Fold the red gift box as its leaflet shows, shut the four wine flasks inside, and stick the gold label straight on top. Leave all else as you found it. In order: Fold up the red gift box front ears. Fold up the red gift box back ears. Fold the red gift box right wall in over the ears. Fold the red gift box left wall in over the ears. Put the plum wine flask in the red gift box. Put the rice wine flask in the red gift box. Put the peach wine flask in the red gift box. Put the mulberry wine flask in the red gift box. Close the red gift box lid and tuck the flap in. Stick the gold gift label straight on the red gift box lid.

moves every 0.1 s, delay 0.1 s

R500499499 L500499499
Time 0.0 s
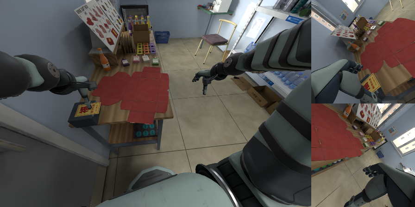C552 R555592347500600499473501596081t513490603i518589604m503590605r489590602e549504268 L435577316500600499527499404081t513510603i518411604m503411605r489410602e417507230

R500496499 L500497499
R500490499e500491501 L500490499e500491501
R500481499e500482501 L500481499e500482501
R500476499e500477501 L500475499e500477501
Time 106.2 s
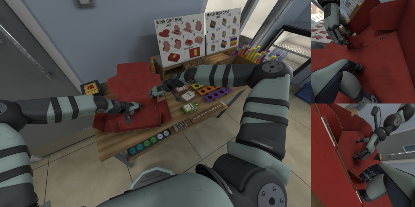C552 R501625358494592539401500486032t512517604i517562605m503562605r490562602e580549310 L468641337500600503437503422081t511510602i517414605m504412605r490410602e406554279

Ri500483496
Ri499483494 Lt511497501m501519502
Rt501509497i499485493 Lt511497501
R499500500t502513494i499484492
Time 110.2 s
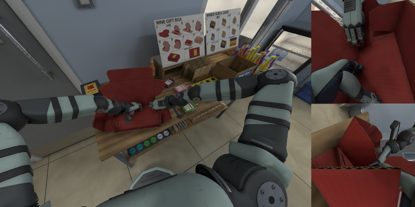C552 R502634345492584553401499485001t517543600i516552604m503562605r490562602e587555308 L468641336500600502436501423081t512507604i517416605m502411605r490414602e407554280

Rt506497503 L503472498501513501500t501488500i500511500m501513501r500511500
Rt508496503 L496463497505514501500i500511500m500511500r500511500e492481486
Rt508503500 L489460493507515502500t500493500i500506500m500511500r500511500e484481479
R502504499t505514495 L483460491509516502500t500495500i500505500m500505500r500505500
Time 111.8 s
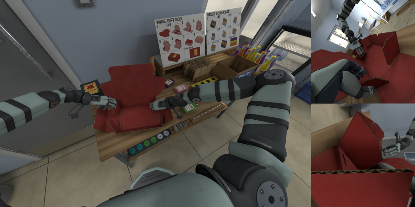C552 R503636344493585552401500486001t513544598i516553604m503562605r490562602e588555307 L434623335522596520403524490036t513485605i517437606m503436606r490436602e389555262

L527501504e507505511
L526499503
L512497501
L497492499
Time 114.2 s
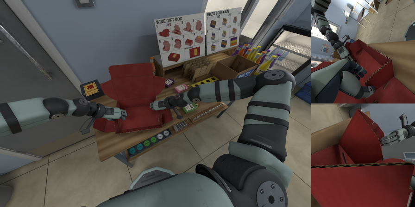C552 R502636344492585552401499486000t512548596i516556605m503562605r490562602e587555307 L449625317496597525401500486036t513485605i517437606m503436606r490436602e389542255

L478498495500499500500
L486498496
L493499498
hold
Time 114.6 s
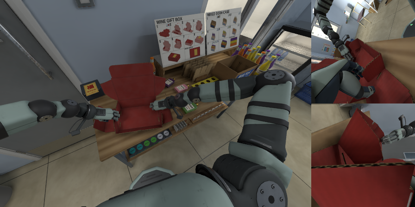C552 R503636344492585552401500486000t512548596i516556605m503562605r490562602e588555308 L441624316497597525401500485036t513485605i517437606m503436606r490436602e386542249

hold
hold
Lt505489501i500511500m500487500r500511500
Lt506473497i501516497r500517496
Li500518495r500518494
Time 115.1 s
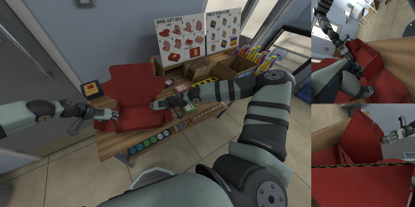C552 R503636344492585552401500486000t512548596i516556605m503562605r490562602e588555308 L439624316496597525401500485035t514483605i517438606m503434606r490438603e386543249

Li500518493m500497499r501517493
Lt502491497i499515493r502515491
Lt502488494i499516492r502514490
Lt501482490i498516491r501513489
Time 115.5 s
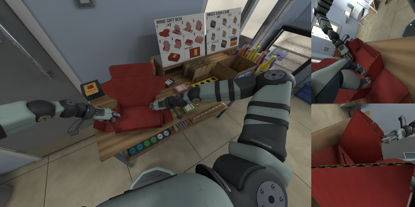C552 R503636344492585552401500486000t512548596i516556605m503562605r490562602e588555308 L439624316496597525401500485013t519465604i519454602m503424605r491460595e386543249

Lt501477487r501512488
Lt500474484r502510487
Lt499470480r501506490
Lt498467477r501502492
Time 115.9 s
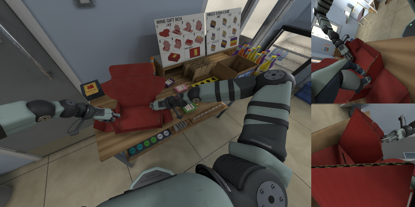C552 R503636344492585552401500486000t512548596i516556605m503562605r490562602e588555308 L439624316496597525401500485012t520464603i517455602m503424605r492475582e386543249

hold
L501500499
R502500500 L504501501497501500500
R504500500 L506503504494501499500
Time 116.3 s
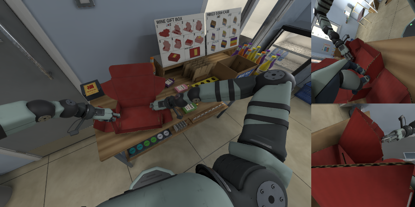C552 R503636344492585552401500486000t512548596i516556605m503562605r490562602e588555308 L439624316496597525401500485010t518459601i518450603m503424605r493478572e386543249

R505499500 L504506510490501499500
R505499500 L501509514488501499500
R505499501 L498511514487500499500
R504499501 L498511512487500498500
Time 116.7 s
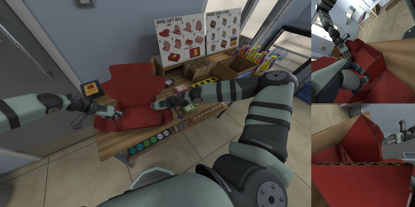C552 R504635344492585552401499486000t511548596i516557605m503562605r490562602e589555307 L441625320498599513401500487009t517458601i518449603m503424605r493478572e390543257

R503499500 L498512511488500498500
L498513509490500499500
L498515506491500499500
L499517504491500499500
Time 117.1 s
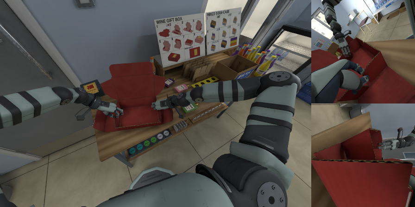C552 R505635344492585552401499485000t511548596i516557605m503562605r490562602e590555306 L440629325501600496401501486009t516458601i518449603m503424605r493478572e396547266

L499515501491500499500
L498513500491500500500t505501501r499497497
L498513500t508502501
L499508500496500501500t512503501
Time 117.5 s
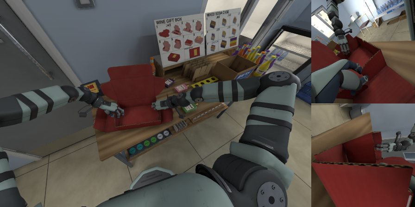C552 R505635345492585552401500486000t510550594i516558606m503562605r490562602e590556307 L440633326503599485401501486009t515457600i518447604m503424605r494480567e399551273

Lt510493497i499513493
Lt502481492i499510494r500499499
Lt495491497
R500500498 Lt492497499
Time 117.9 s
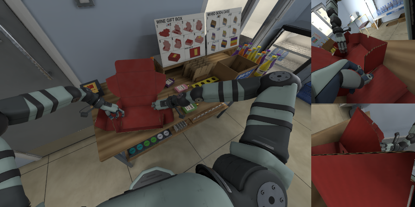C552 R505635344492585552401499486000t510552593i516560606m503562605r490562602e590555305 L440635325502598481401500486003t528460601i517466596m503424605r493477566e400552273

Lt492500500
L500499500t492500500
hold
R500499499500500500500
R500500499
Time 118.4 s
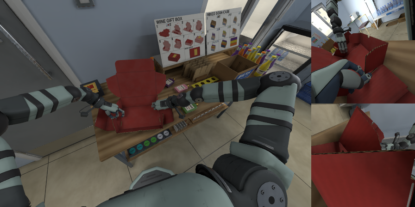C552 R505635344492585552401499486000t510552593i516560606m503562605r490562602e590555306 L440635326502598481401500486000t527459600i517468595m503424605r493476564e400552273

R500500499500499499500 L500500499
hold
R500500499 L499500499500500499500
hold
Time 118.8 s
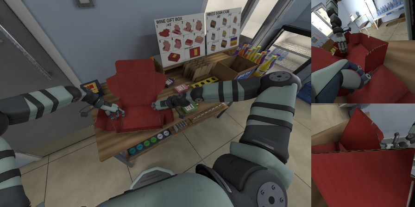C552 R505635344492585552401499486000t510552593i516560606m503562605r490562602e590555306 L440635326502598481401500486000t527459600i517468595m503424605r493476564e400552273

hold
hold
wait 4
R501499500t505493506i500481494 L499499501t490519504i502478510m500517500r498488524
R502497500t501499502i500495499 L497498502t490525504i502471510m500514500r497463537
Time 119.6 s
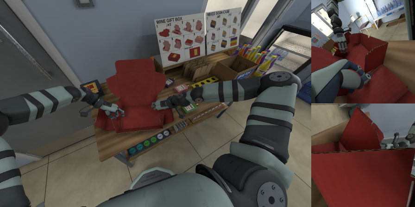C552 R505635344492585552401499486000t510552593i516560606m503562605r490562602e590555306 L440635326503598481401500486000t527459600i517468595m503424605r493476565e400552273

R503496501t500500499i500501500 L497497502t490526504i500470509m500509500r496466531
R503496501501500499500t498504496m500501500r500501500 L497497502t491515501i499482503r498475514
R502496501t499503497i500503500m500502500r500502500 L498497502t495506500r501486503
R501496500t500501499 L498497502t496502500i500498501r500493502
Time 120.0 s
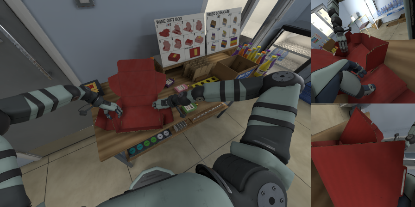C552 R507634345492585552401500486000t510549594i516561606m503562605r490563602e591555305 L438634327503598481401500486034t515484604i517438605m503436605r489442601e401552273

R500496500499501499500t500489504i500503500m500504500r500504500 L499495501504500501500
R500495501499501498500t501473509i501505500m500507500r500507500 L500493500508501502500r500499500
R498493502498502497500t502472509i501503500m500505500r500505500 L501490500514501502500
R497491504497504496500t502479506i501500500m500502500r500502500 L502488501518501502500
